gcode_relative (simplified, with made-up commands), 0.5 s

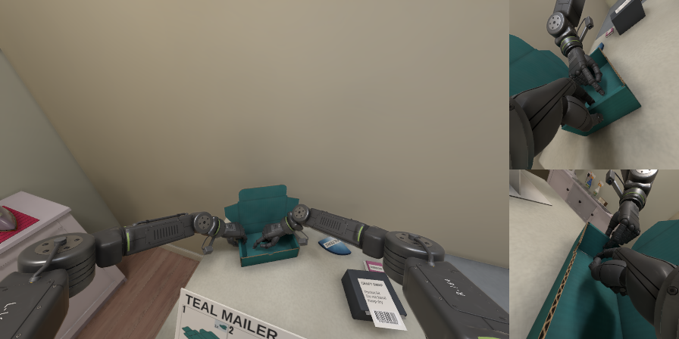R 528 -98 819, -5 19 -98, 12 98 19, 0, tips 28 67 79, 24 92 102, 5 33 56, -8 31 51, -18 31 48. L 531 10 847, 3 -15 -99, -21 97 -16, 2, tips 12 -31 103, 13 -53 105, 6 -38 53, -9 -36 47, -19 -35 43. Base. Camera 142 -9 1450, 83 -8 -56, -10 -100 0

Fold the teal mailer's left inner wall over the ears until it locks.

T1 G91 G1 X-10.9 Y25.2 Z-21.2 A3.4 B0.4 C-3.3 S0.0
T1 M100 (thumb) -0.5 -1.0 0.0
T1 M100 (little) -0.1 0.2 -0.9
T2 G91 G1 X0.0 Y0.0 Z0.0 A0.0 B0.0 C0.0 S0.0
